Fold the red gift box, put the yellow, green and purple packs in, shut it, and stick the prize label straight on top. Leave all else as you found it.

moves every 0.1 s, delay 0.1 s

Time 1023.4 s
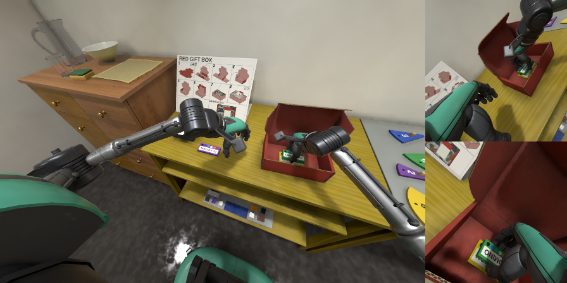C548 R566615336500600501531499595034t515521624i521570625m504571625r488569622l473568609e590585234 L510589329508599507429511431075t515498624i521408626m504409626r488408622l473407607e407568298

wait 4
R501500500t499506499i500497500m500499500r500499500 L485503514498493501500t500501500i500499500m500498500r500499500l499499500
Rt500501500i500499500m500499500r500499500 L470506528497485502500
Rt500499500i500501500m500501500r500501500l500501500 L461508536497481502500
R499499500t500498500i500502500m500502500r500502500l500502500 L462509535497481502500
R499497500t500498500i500503500m500503500r500503500l500503500 L464510534497481503500
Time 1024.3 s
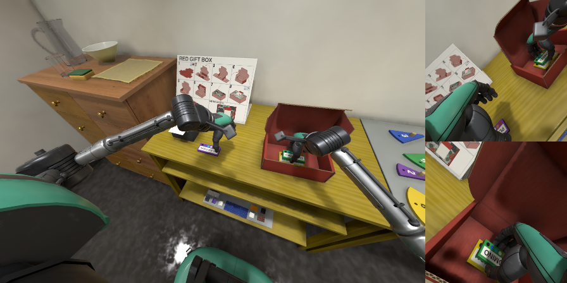C548 R566615336500600501531499595037t515519625i521571626m504571625r488570622l473568609e591585234 L499592339505600505443507418077t515499624i521407626m504407626r488407622l472406607e402565296

R500493499t500498500i500503500m500503500r500503500l500504500 L467512531497482503500
R500484499t500493500i500509500m500508500r500510500l500513500 L474518524498487502500e493495496
R500475497t500490500i500512500m500512500r500512500l500517500 L483525516499492501500
R499467494r500511499 L491531507
R500466488500499500500 L497533501
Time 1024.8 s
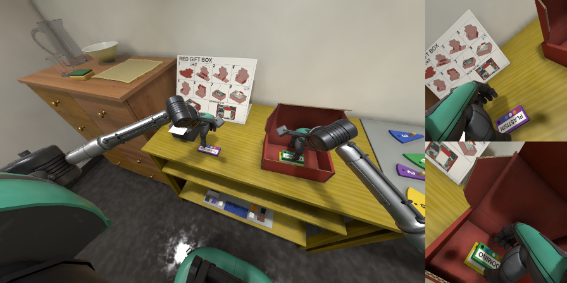C548 R566608335500600501531499595056t515511625i521583626m504582625r488582622l473585610e591584235 L486601351501600501463502407077t515499624i521407626m504407626r488407622l472406607e398563293

R504470477500493500500 L500522499
R507479466500487500500 L501509499
R514487459500484500500
R521491459500484500500
R531492464501487500500
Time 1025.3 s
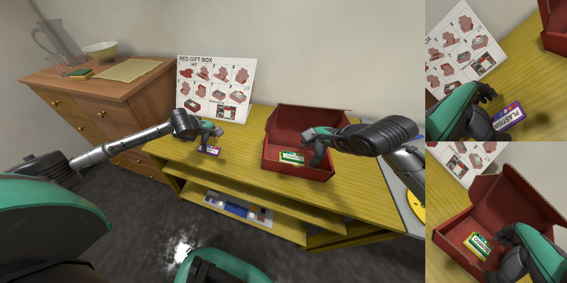C548 R570597321500600503515497599062t515508625i521586626m504585625r488586621l473588609e599581226 L485609351501600501463502407077t515499624i521407626m504407626r488407622l472406607e398565292

R539492470502489501500e527476452
R545492474502490501500
R548492476502491501500
R548492476503491500500
R548492476503491500500
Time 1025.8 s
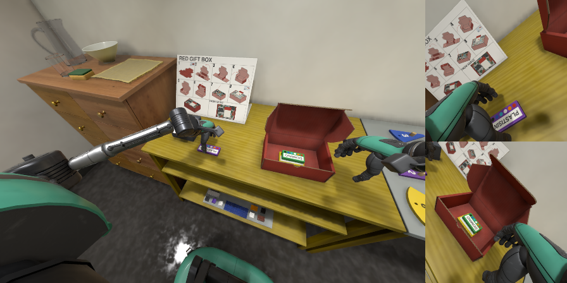C548 R590592307499600506496494600062t515508625i521586626m504585625r488586621l473588609e612569202 L485608351501600501463502407077t515499624i521407626m504407626r488407622l472406607e398565292

R547492476503491500500
R544492479502492500500e504472472
R528494486501494500500e501485484
R511497495
R502500499500500500500
